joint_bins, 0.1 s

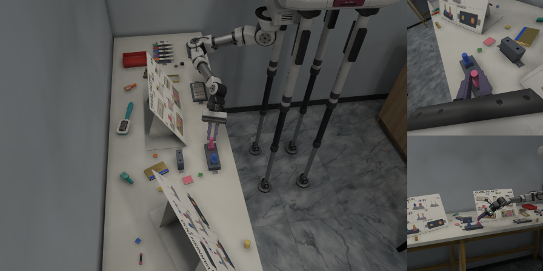R joints 16 73 -99 121 -143 47 44, 556 466 87, 20 78 -59, 97 -26 0, 16. Torso joints 651. Base. Camera 705 1529 1271, -7 -67 -74, -100 9 1

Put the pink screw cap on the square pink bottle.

128 127 127 127 126 127 128 1 128 128 128 128
